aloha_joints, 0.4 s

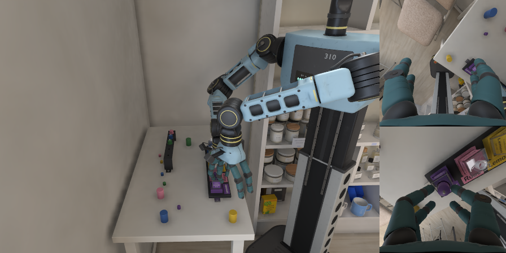R joints 30 40 -58 104 -133 88 31, 398 -171 93, -2 0 -100, -94 -35 2, 29, tips 18 -23 131, 19 23 131, -19 22 131, -19 -23 131. L joints 101 3 -120 69 -68 67 -32, 520 0 242, 0 0 -100, 0 -100 0, 112, tips 19 66 131, 19 -66 131, -19 -66 131, -19 66 131. Torso joints 895. Base. Camera 958 430 741, -51 -73 -46, -81 59 -4
[1.759, 0.059, -2.100, 1.197, -1.181, 1.177, -0.562, 1.00, 0.019, 0.066, 0.131, 0.019, -0.066, 0.131, -0.019, -0.066, 0.131, -0.019, 0.066, 0.131, 0.530, 0.705, -1.018, 1.816, -2.318, 1.539, 0.547, 0.26, 0.018, -0.023, 0.131, 0.019, 0.023, 0.131, -0.019, 0.022, 0.131, -0.019, -0.023, 0.131, 0.895, 0.000, 0.000, 0.000]

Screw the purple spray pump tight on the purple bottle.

[1.758, 0.058, -2.100, 1.195, -1.181, 1.176, -0.563, 1.00, 0.019, 0.066, 0.131, 0.019, -0.066, 0.131, -0.019, -0.066, 0.131, -0.019, 0.066, 0.131, 0.632, 0.823, -1.180, 1.881, -2.246, 1.440, -0.456, 0.26, 0.018, -0.023, 0.131, 0.019, 0.023, 0.131, -0.019, 0.022, 0.131, -0.019, -0.023, 0.131, 0.896, 0.000, 0.000, 0.000]
